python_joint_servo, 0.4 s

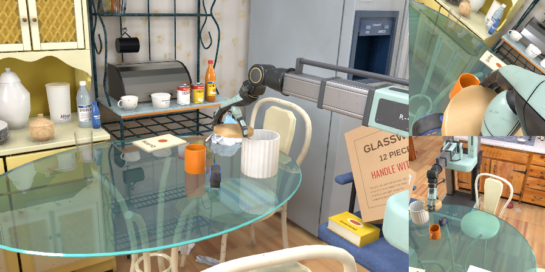R joints -10 94 117 111 6 -57 -5, 768 165 188, -1 5 -100, 97 25 1, 96, tips 16 -25 117, 21 112 120, 4 118 119, -13 118 115. Torso joints 549. Camera -319 911 592, 82 -49 -31, -51 -86 1
arm.servo_j([-0.178, 1.634, 0.117, 0.111, 0.108, -0.986, -0.090])
arm.gripper.move(0.096)
arm.move_thumb(0.016, -0.025, 0.117)
arm.move_index(0.021, 0.112, 0.120)
arm.move_middle(0.004, 0.118, 0.119)
arm.move_ring(-0.013, 0.118, 0.115)
torso.move(0.549)

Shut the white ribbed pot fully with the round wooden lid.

arm.servo_j([-0.034, 1.628, 0.115, 0.110, 0.144, -0.989, -0.171])
arm.move_thumb(0.012, -0.011, 0.122)
arm.move_index(0.021, 0.102, 0.123)
arm.move_middle(0.005, 0.109, 0.121)
arm.move_ring(-0.012, 0.111, 0.118)
